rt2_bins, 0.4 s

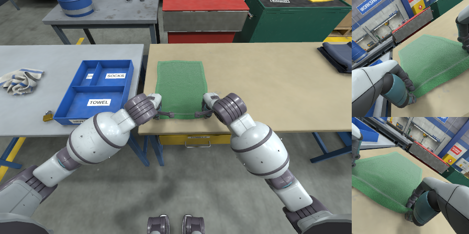R 577 -150 842, 6 0 -100, 100 1 6, 6, tips 21 39 154, 30 67 154, 6 64 155. L 571 93 843, 5 -1 -100, -100 -1 -5, 7, tips 21 -39 155, 30 -68 155, 6 -64 155. Base. Head 0 58. Camera 178 0 1439, 53 0 -85, 0 -100 0

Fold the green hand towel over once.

0 128 128 128 128 128 128 255 130 146 123 128 117 124 128 125 126 128 128 128 128 128 128 255 130 115 124 127 136 125 128 132 127 128 128 128 128 128
